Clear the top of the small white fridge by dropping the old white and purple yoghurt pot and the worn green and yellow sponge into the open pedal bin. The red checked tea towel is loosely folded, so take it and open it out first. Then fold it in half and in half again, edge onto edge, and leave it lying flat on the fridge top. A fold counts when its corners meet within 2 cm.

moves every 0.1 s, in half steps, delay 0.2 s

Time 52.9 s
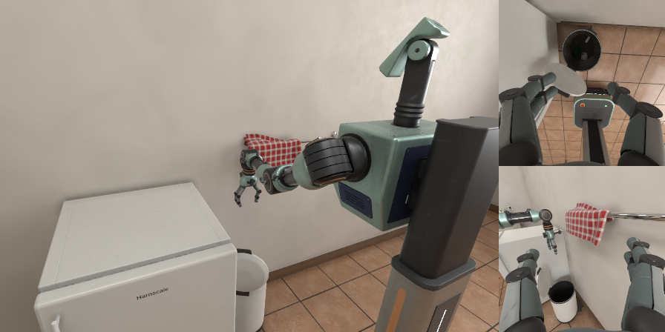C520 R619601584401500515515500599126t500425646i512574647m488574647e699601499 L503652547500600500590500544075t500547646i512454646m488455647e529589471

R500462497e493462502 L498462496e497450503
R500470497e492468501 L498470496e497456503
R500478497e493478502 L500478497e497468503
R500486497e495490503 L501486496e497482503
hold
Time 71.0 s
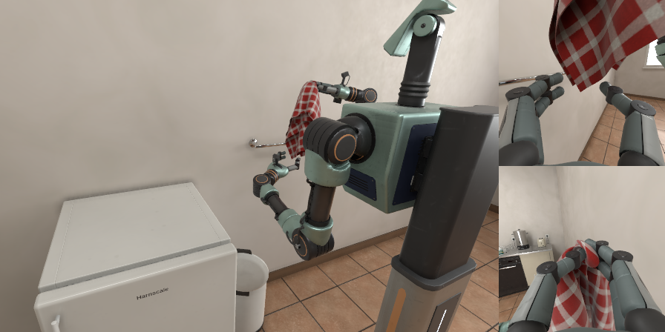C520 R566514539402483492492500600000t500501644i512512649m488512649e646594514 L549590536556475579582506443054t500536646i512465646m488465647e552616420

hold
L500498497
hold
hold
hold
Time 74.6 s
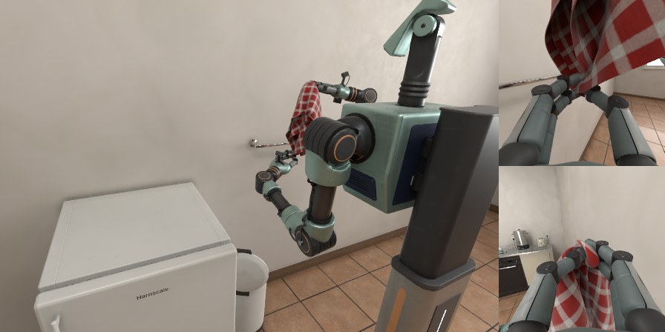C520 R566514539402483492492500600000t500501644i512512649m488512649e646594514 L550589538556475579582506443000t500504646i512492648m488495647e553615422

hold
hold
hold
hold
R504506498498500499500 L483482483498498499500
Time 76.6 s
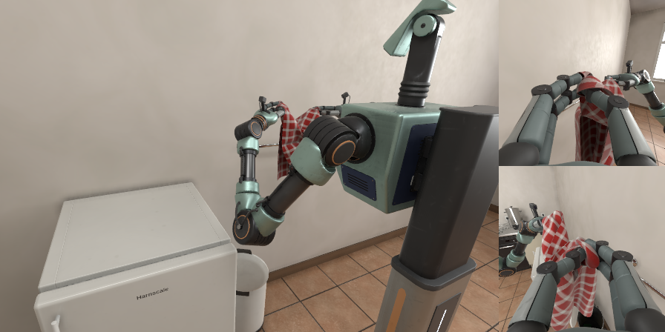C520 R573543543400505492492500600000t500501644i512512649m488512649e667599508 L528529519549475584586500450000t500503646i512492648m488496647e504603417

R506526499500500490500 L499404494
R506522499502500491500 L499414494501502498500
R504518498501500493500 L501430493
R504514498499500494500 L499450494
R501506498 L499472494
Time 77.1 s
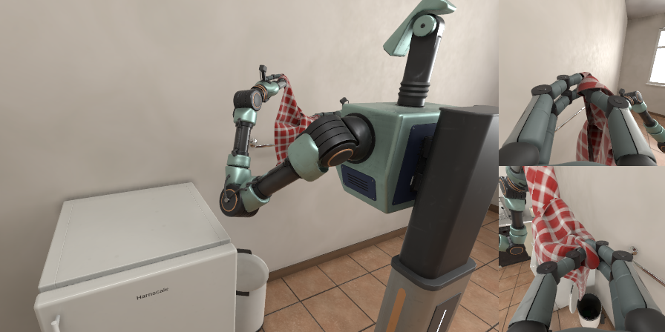C520 R574550544401513492492500600000t500501644i512512649m488512649e669600506 L528505518550474583586500448000t500503646i512492648m488496647e495590433

L501488496
hold
R503498497
Rt500527480i500467482m500467482
Rt500516488i500477487m500476487
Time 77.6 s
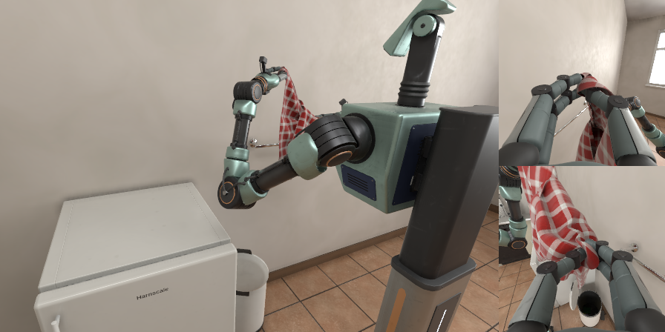C520 R574551544401514492492501600000t500501644i512512649m488512649e669600506 L528502517550474583586499448000t500503646i512492648m488496647e494588435

Rt500494498i500496495m500496495
Rt500477501i500510497m500510497
Rt500475502i500513498m500513498
Rt500476502i500515499m500515500
Rt500491501i500507500m500507500
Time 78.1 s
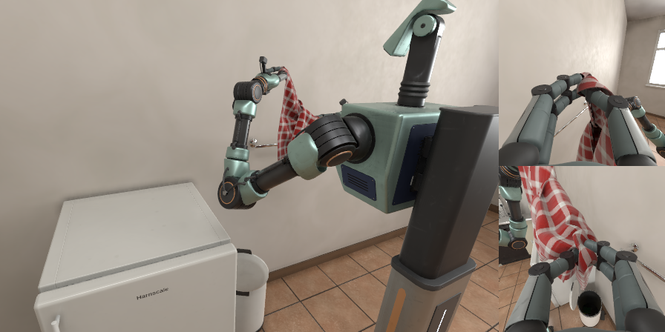C520 R575551544401514492492501600017t500483644i512517646m488517646e669600506 L528502517550474583586500448000t500503646i512492648m488496647e494588435

Rt500499500m500502500
Ri500499501
Rt500502500
hold
hold
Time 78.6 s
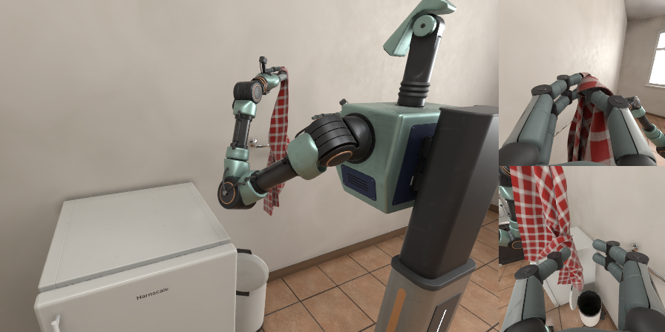C520 R575551544401514492492501600032t500475645i512523647m488524646e669600506 L528502517550474583586499448000t500503646i512492648m488496647e494588435

hold
hold
R524518502t500495501i500505500m500504501 L504492498502502501500
R549540506500502500500t500488501i500513500m500512501 L507488501
R569558509t500489500 L512484502501502498500
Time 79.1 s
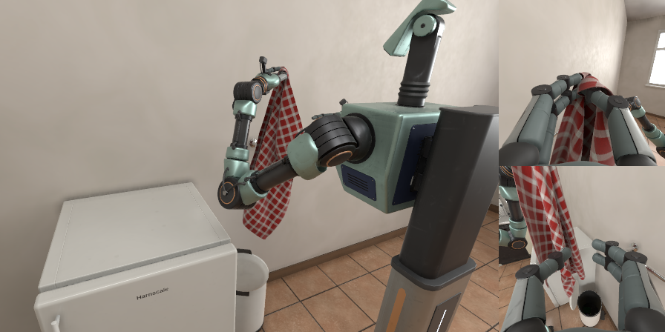C520 R576553544401514492492501600032t500475645i512524647m488524646e672599506 L527501517550474582585500448000t500503646i512492648m488496647e494588435

R581566511502502501500m500508500 L513480503
R579576510502504501500 L513478503501502498500
R570584505 L513476503504502498500
R550594499t500499500 L512476504504502498500
R529600495 L511474506
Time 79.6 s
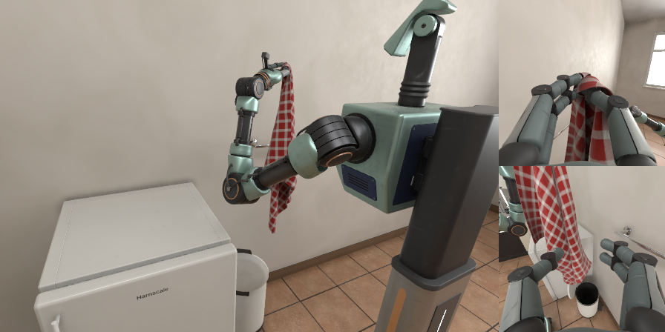C520 R595571547401514495495500600054t500464645i512536647m488535647e706586495 L531497519552472581584500446000t500503646i512492648m488496647e498587443

R510606490 L512474504504502498500
R496606486 L513474503
R491608482 L513476503503502497500
R488606483500498497500 L512476502501502498500
R488606483 L512478502501502498500
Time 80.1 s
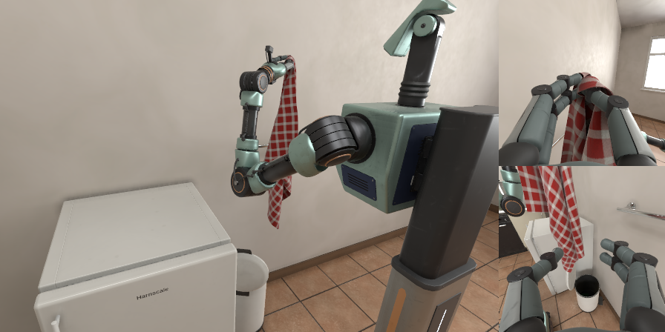C520 R598600545401513495495500600055t500463645i512536647m488535647e701598483 L534490521552469579583500445000t500503646i512492648m488496647e504584452

R487608484500498500500 L510478503503502500500
R488606486 L509482502503502500500
R488608486501498498500 L509482502504502498500
R490604484 L507482501
R490604484 L507484501501502498500
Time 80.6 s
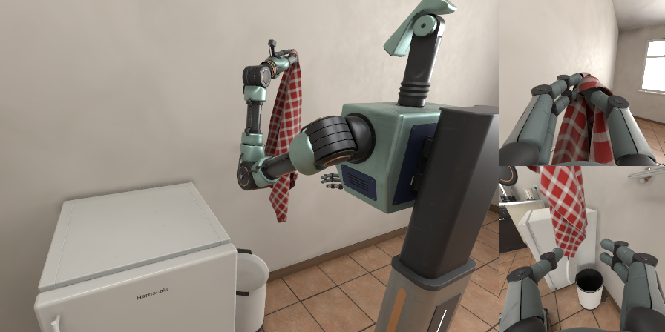C520 R594629541401513494494500600055t500463645i512536647m488535647e686609474 L537486522554467578582500443000t500503646i512492648m488496647e508582458

R490594487 L507486501
R492586488498498499500 L506488499
R493564489 L506488499501500498500
R495548491 L506490499
R497526495501500498500 L504492498503502500500
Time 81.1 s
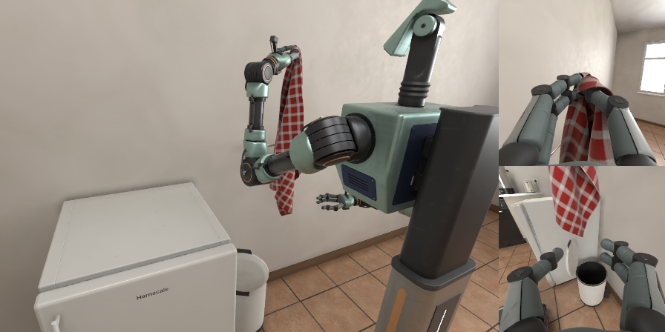C520 R592653538401513492492501600055t500463645i512536647m488535647e674613473 L538482523554466577582499443000t500503646i512492648m488496647e510579462

hold
L501498496500500500500
R501498498
hold
hold
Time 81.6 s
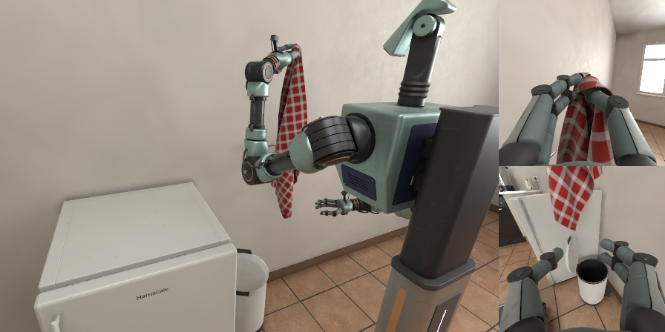C520 R591656537401514492492500600055t500463645i512536647m488535647e672614474 L539482523554466577581500442000t500503646i512492648m488496647e511579462

hold
R500498500 L500498497
hold
R500500500
hold
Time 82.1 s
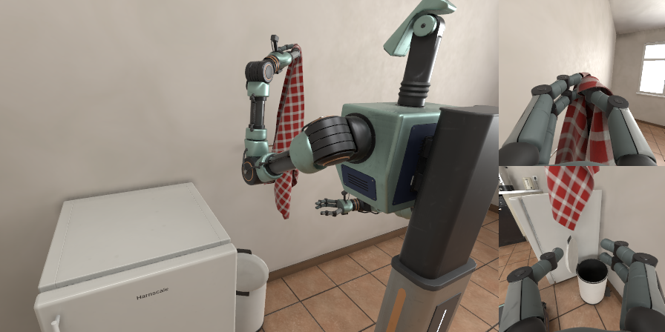C520 R592656538401514492492500600055t500463645i512536647m488535647e672614474 L539482523554466577582500442000t500503646i512492648m488496647e511579462

hold
hold
hold
hold
hold
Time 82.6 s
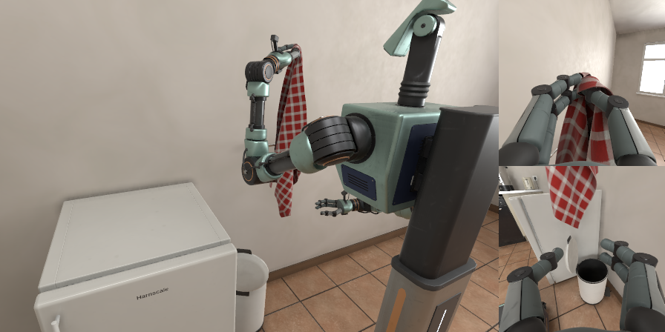C520 R592657538401514492492500600055t500463645i512536647m488535647e672614474 L539482523554466577582500442000t500503646i512492648m488496647e511579462

hold
hold
hold
hold
hold
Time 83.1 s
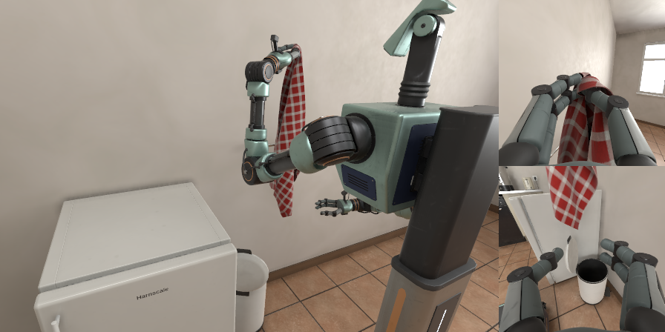C520 R591657538401514492492500600055t500463645i512536647m488535647e672614474 L539482523554466577582500442000t500503646i512492648m488496647e511579462

hold
hold
hold
hold
hold
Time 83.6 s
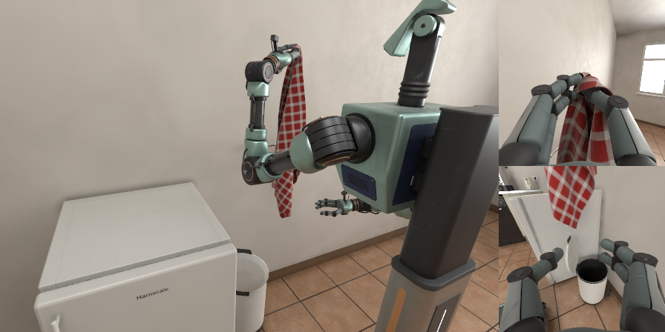C520 R591657538401514492492500600055t500463645i512536647m488535647e672614474 L539482523554466577582500442000t500503646i512492648m488496647e511579462

hold
hold
hold
hold
hold
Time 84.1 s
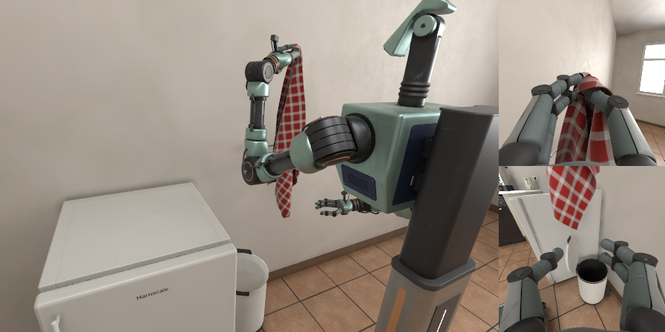C520 R592657538401514492492500600055t500463645i512536647m488535647e672614474 L539482523554466577582500442000t500503646i512492648m488496647e511579462

hold
hold
hold
hold
hold
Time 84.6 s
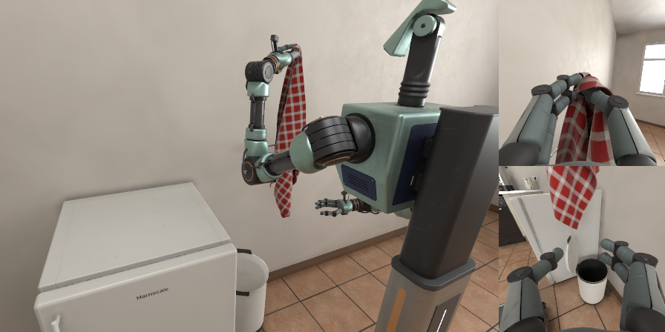C520 R592657538401514492492500600055t500463645i512536647m488535647e672614474 L539482523554466577582500442000t500503646i512492648m488496647e511579462

hold
hold
R475500490500502503500
R447504480499506507500
R424508470501508511500
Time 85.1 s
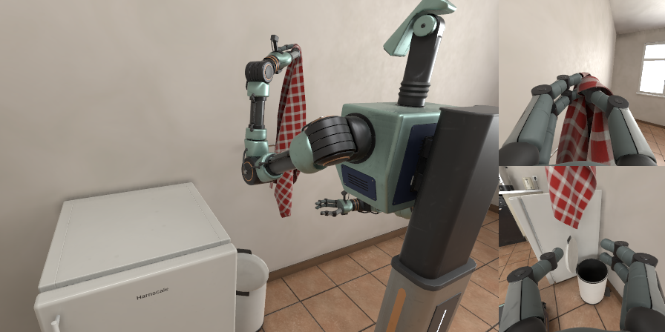C520 R590657537401513493493500600055t500463645i512536647m488535647e671614474 L539482523554466577582500442000t500503646i512492648m488496647e511579462

R417510466500510513500
R417510469500510513500
R429508474500508510500
R443506478499506507500
R460504483501504506500
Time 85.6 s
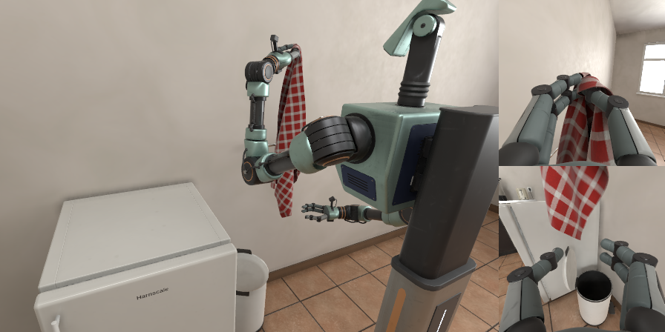C520 R569659530400503501501500600055t500463645i512536647m488535647e656617467 L539482523554466577582500442000t500503646i512492648m488496647e511579462

R479502491
hold
R501498498
hold
hold
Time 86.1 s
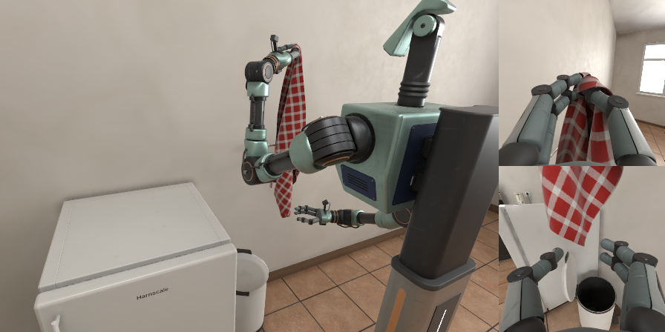C520 R564660528400500502502500600055t500463645i512536647m488535647e652617466 L539482523554466577582500442000t500503646i512492648m488496647e511579462

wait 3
R480498497500502500500t500503500i500498500m500498500
R458498495500504500500t500511498i500492498m500492498
R445498495500504500500t500505499i500496499m500496499
R447498493500504500500t500499500i500499500m500499500
R451496494m500503501
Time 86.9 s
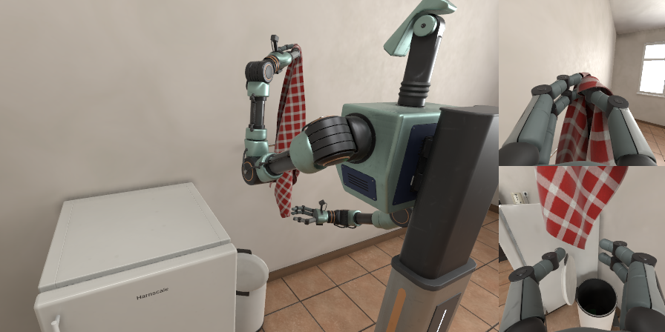C520 R557660528400500504504500600043t500470644i512531646m488530646e647616466 L539482523554466577582500442000t500503646i512492648m488496647e511579462

R457494496500502500500
R462492500
R469490501i500501500
R482492501
hold
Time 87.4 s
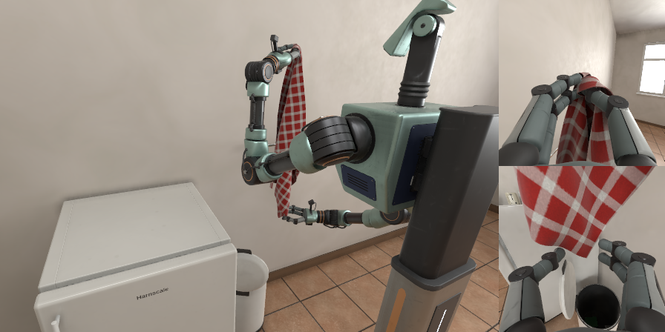C520 R545659527400500506506500600050t500466645i512532646m488533647e639615467 L539482523554466577582500442000t500503646i512492648m488496647e511579462

hold
hold
hold
hold
hold
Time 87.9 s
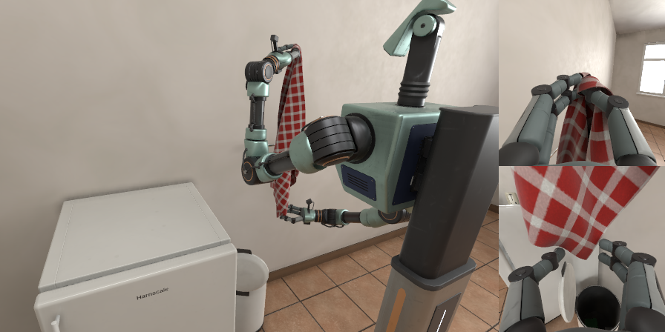C520 R544659527400500506506500600050t500466645i512533646m488533647e638615467 L539482523554466577582500442000t500503646i512492648m488496647e511579462

Rt500505500i500495500m500495500
hold
Rm500495500
Rt500505500i500495500m500495500
Ri500495500m500495500
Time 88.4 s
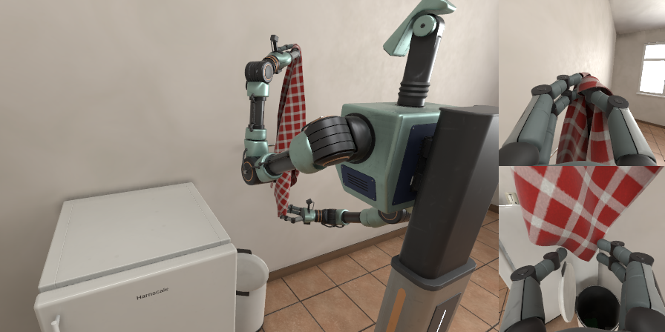C520 R544659527400500506506500600042t500470645i512529646m488529647e638615467 L539482523554466577582500442000t500503646i512492648m488496647e511579462

Rt500504500i500495500m500495500
Rt500504500i500495500m500495500
Rt500504500i500495500m500495500
Rt500504500i500495500m500495500
Rt500504500i500495500m500495500
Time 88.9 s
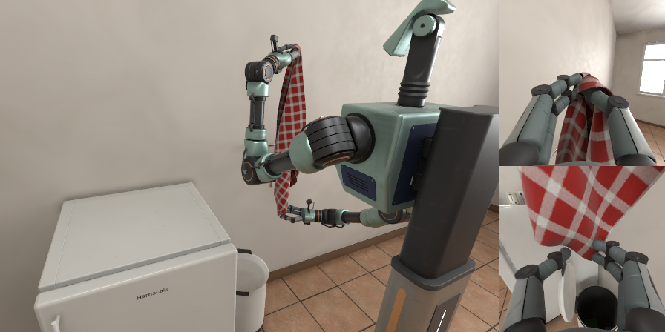C520 R544659527400500506506500600029t500476645i512522646m488522647e638615467 L539482523554466577582500442000t500503646i512492648m488496647e511579462

Rt500504500i500495500m500495500
Rt500504500i500495500m500495500
Rt500504500i500495500m500495500
Rt500504500i500495500m500495500
Rt500504500i500495500m500495500
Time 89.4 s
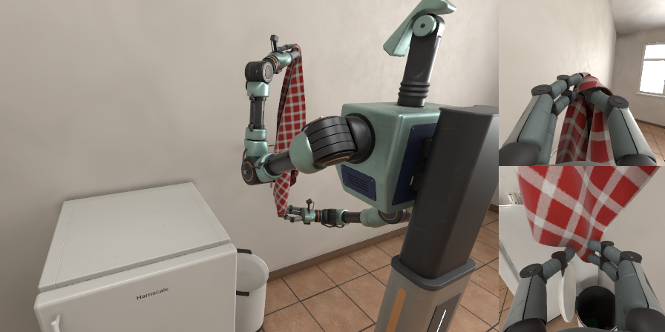C520 R544659527400500506506500600016t500482645i512515647m488515647e638615467 L539482523554466577582500442000t500503646i512492648m488496647e511579462

Rt500504500i500495500m500495500
Rt500504500i500495500m500495500
Rt500504500i500495500m500495500
Rt500504500i500495500m500494500
Rt500504500i500495500m500494500
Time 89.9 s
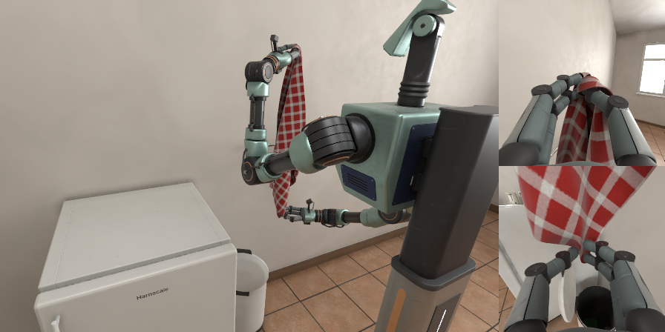C520 R544659527400500506506500600003t500488645i512508647m488508647e638615467 L539482523554466577582500442000t500503646i512492648m488496647e511579462

Rt500504500i500495500m500494500
Rt500505500i500494499
Rt500506500i500495499
Rt500506497i500495497m500494497
Rt500519490i500484492m500483491
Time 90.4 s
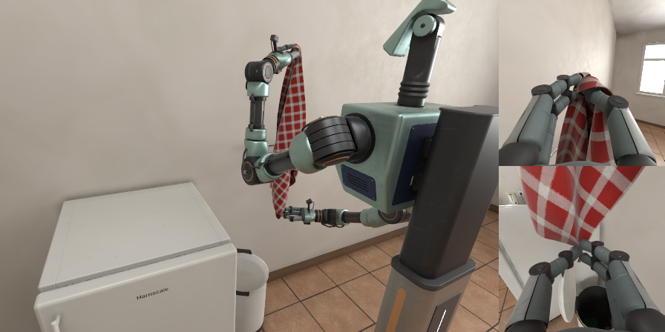C520 R544659527400500506506500600000t500490647i512505648m488504648e638615467 L539482523554466577582500442000t500503646i512492648m488496647e511579462

Rt500530481i500475486m500474485
Rt500533478i500472484m500472483
hold
R501498498
hold
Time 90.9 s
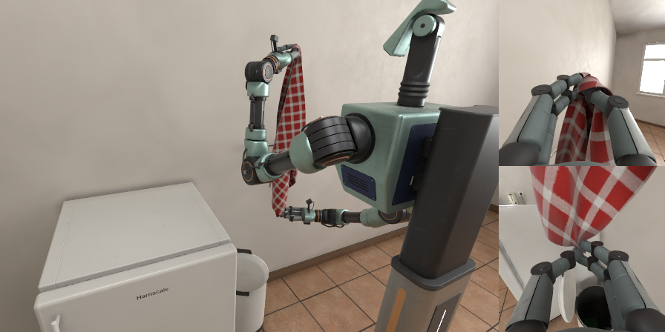C520 R544659527400500506506500600000t500493645i512503647m488498645e638615467 L538482523554466577582500442000t500503646i512492648m488496647e511579462

hold
hold
hold
hold
hold
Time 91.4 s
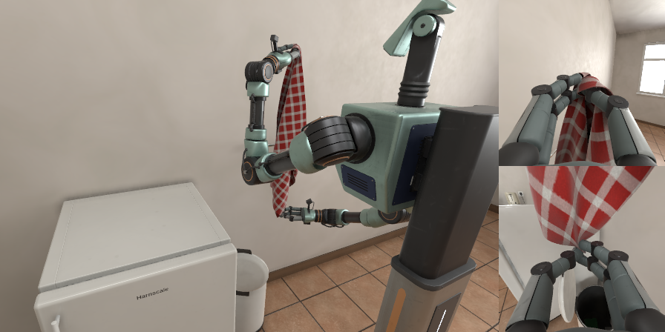C520 R544659527400500506506500600000t500493645i512503647m488498645e638615467 L539482523554466577582500442000t500503646i512492648m488496647e511579462

hold
hold
hold
hold
hold
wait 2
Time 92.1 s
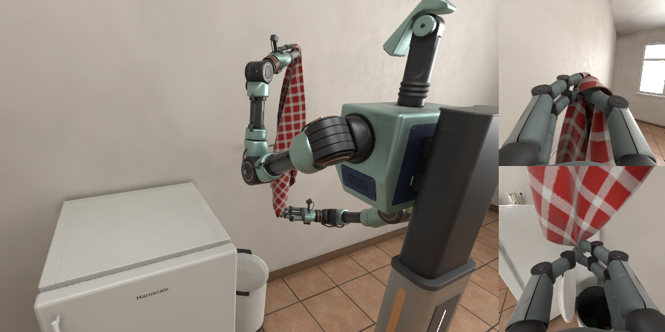C520 R544659527400500506506500600000t500493645i512503647m488498645e638615467 L539482523554466577582500442000t500503646i512492648m488496647e511579462

hold
hold
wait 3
R500486500500494500500 L478494480496496499500
R499472502500488503500 L452488461488492498500
R499458502500482503500 L427484444481488498500
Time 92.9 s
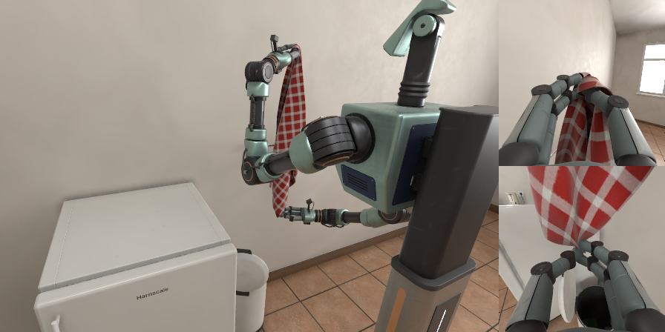C520 R544658527400500505505501600000t500493645i512503647m488498645e638615467 L537481522553467578582499443000t500503646i512492648m488496647e507579460

R496450502500480503500 L418482436480486497500
R496440505502478504500m500479486 L416482435480486497500
R497434503500478503500m500483488 L419482438480486497500m500525485
R499428504500480503500 L416480438478486498500
R499426504500482503500 L415480437477486500500
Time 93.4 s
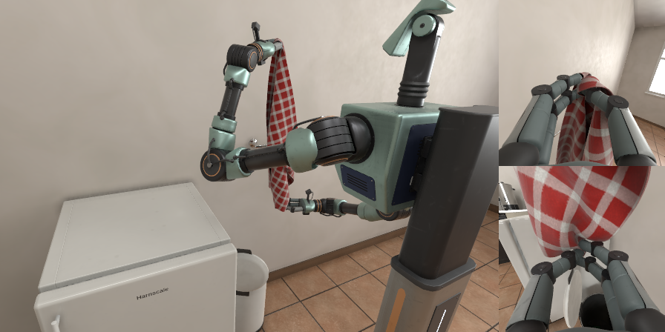C520 R543644528401498487487500599000t500494645i512503647m488493643e638614473 L515478507543480588588487454000t500503646i512492647m488496646e477563431

R497424503500484500500 L413480436477484500500
R497424503500486500500 L413482436478484498500
R497424503500488500500 L412482434478484498500
R497424503500488500500 L413486436477486500500
R496422505500486500500 L413494436477486500500
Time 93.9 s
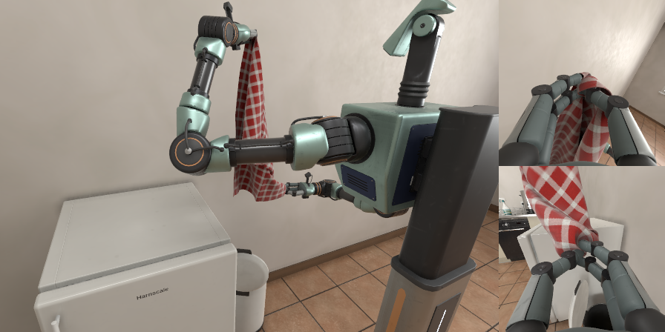C520 R542625529404498473473500596000t500495644i512503647m488493643e636613476 L491474491530499595593477470000t500503646i512492647m488497646e469545398

R498426506500486500500 L416504438477484500500
R499424504500484500500 L415512437474484500500
R499426502500484500500 L416520438474486500500
R497422503502482501500 L415526440477484500500
R497424503502482501500 L418530439477484500500
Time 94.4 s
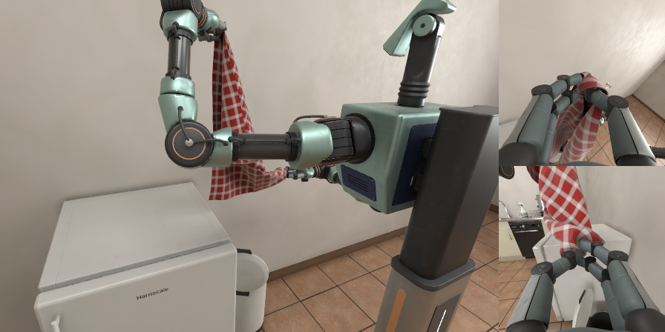C520 R541606530408498460460500592000t500495644i512503647m488493643e633610483 L467476474518519596595472488000t500503646i512492647m488497646e470537388

R497424503500484500500 L419532438479484501500
R497424503500486500500 L421532439480484502500
R497424503500488500500 L419532441480482502500
R497426500500488500500 L421532442482482501500
R493426499500486500500 L421532442484482500500
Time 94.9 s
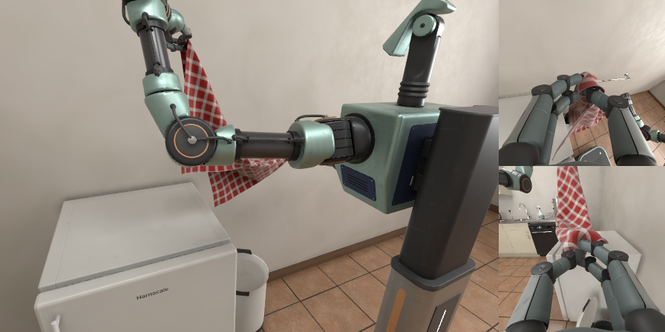C520 R540586530415499448448499585000t500495644i512504647m488493643e627604493 L444485458504537593596472507000t500503646i512492648m488498645e471535383

R488424496500486500500 L418534439484482500500
R483426492500484500500 L418536439483482502500
R480430489499484502500 L423540443484482500500
R474430487499484502500 L426546446484480500500
R473434483500484500500 L429552448486480502500
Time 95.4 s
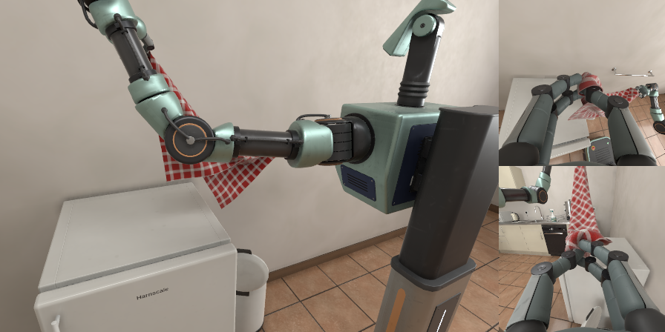C520 R535567529423499437437500577000t500495644i512504647m488493643e618594501 L421496443490550586593474526000t500503646i512492648m488498645e470533387

R469434481500484500500 L430556449486480502500
R468436479500484500500 L429560448484480500500
R468436479500486500500 L429562451484480500500
R468440482501488498500 L432562453486480502500
R469440481500490500500 L434562452485480503500m500522487
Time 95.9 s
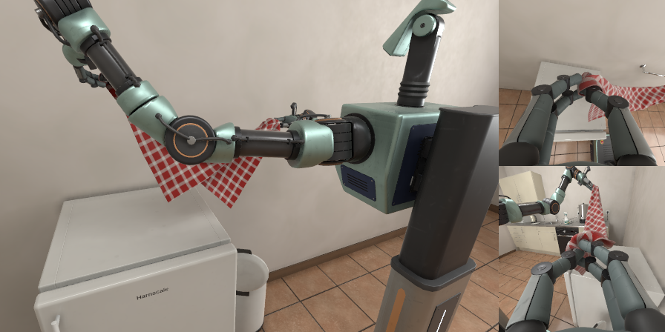C520 R528552524432499427427500568000t500495644i512504647m488493643e610584505 L403510430478559577588478542000t500503646i512492647m488498645e471533384

R472442480500492500500 L432562451488480503500i500528484
R477452484 L440554457490480502500
R480458487500498500500 L444550461490480502500
R486466489500498500500 L457540468490484502500
R489470491500498500500 L466530475493488502500
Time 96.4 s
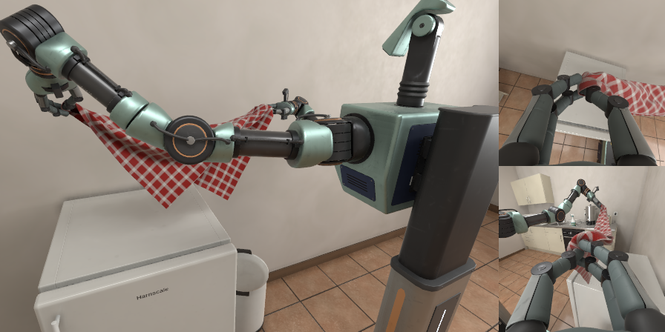C520 R519537520437500422422500563000t500495644i512504647m488493643e601570508 L382528417463567565578485560000t500503646i512492647m488498645e470533386

R495482493 L483516486496492502500
L497504495
hold
L507496498
hold
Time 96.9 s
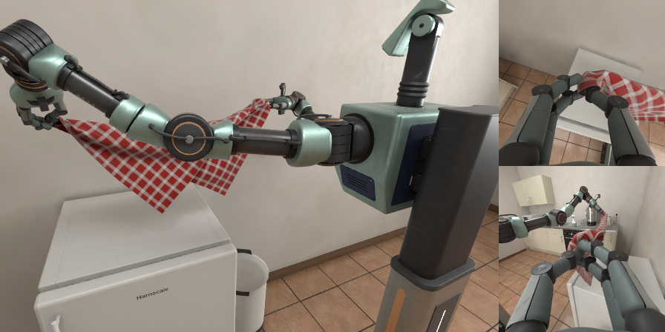C520 R517533518438500421421500562000t500495644i512504647m488493643e600566508 L377533414459569560575487565000t500503646i512492647m488498645e470532388

hold
hold
hold
R506498499
R508496499
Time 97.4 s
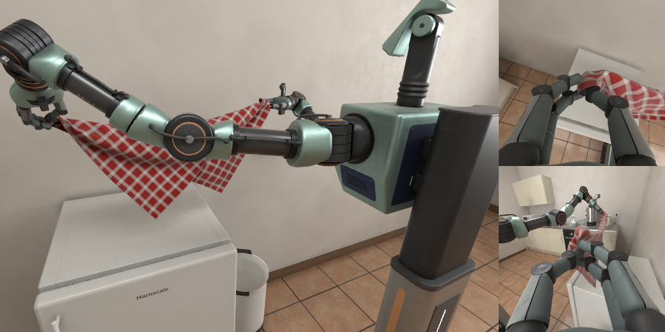C520 R517533518438500422422500562000t500495644i512504647m488493643e600566508 L377533414459569560575488565000t500503646i512492647m488498645e470532388

hold
hold
hold
hold
hold
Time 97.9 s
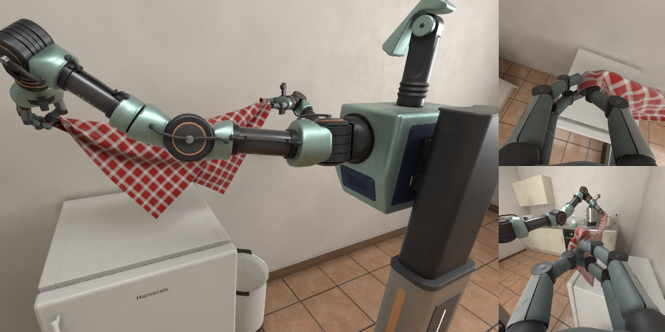C520 R517533518438500422422500562000t500495644i512504647m488493643e600567509 L377533414459569560575488565000t500503646i512492647m488498645e470532388

hold
hold
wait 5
R487510516500502500500 L492510522500490500500
R472522534500508500500 L479524542500482500500
R466532542500514500500 L473536553499480502500
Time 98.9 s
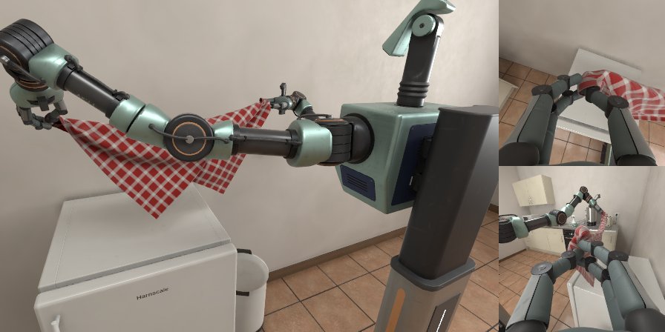C520 R516534519438500422422500562000t500495644i512504647m488493643e600566509 L376534415458569559573488567000t500503646i512492647m488498645e470533388

R470536540500516500500 L476538550501482506500
R474538536500518500500 L479540545501484508500
R478538531502522501500 L483542537500486510500
R481542531502524501500 L484544536501488511500
R480548535500526500500 L483552540501486511500
